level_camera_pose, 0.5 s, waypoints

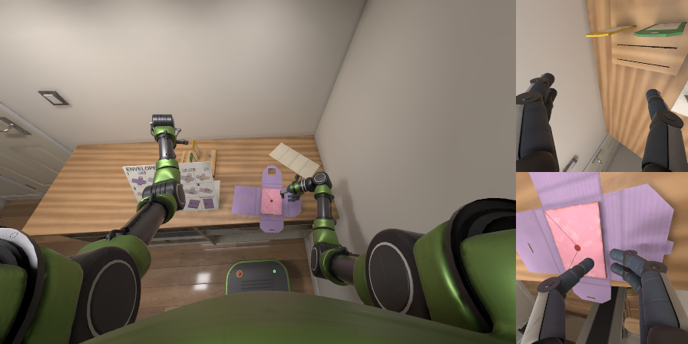R 160 885 389, -30 95 2, 95 30 -8, 22, tips 0 -20 146, 12 19 147, -12 19 147. L -450 715 635, -20 77 61, -15 59 -79, 126, tips 0 75 145, 12 -74 147, -12 -74 147. Base. Camera 1776, 0 85 53, 100 0 0
R540721347470595502595530492022t500500500i500500500m500500500 L388679409480577561485559421126t500500500i500500500m500500500 B500500500

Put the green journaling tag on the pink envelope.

R526719339468595502595532505023 L387677408482577562477558422104t500485500i500516500m500516500
